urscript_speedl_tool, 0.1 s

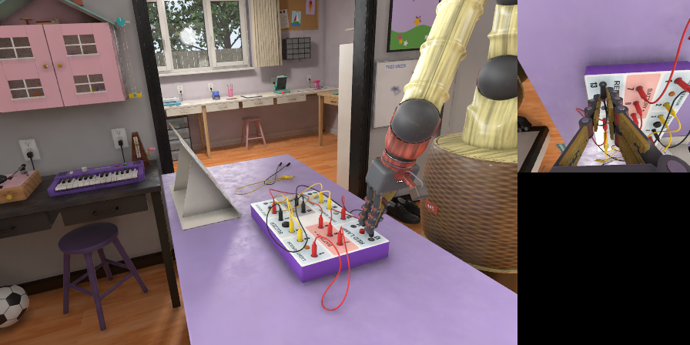R 248 393 691, -14 94 32, -94 -2 -34, 10. Base. Camera 490, -2 34 94, 100 6 0

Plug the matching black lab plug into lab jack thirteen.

speedl(in_tool([0.013, -0.001, 0.033, -0.02, -0.02, 0.01]), a=5)
rq_move(252)
set_base([0.000, 0.000, 0.00])
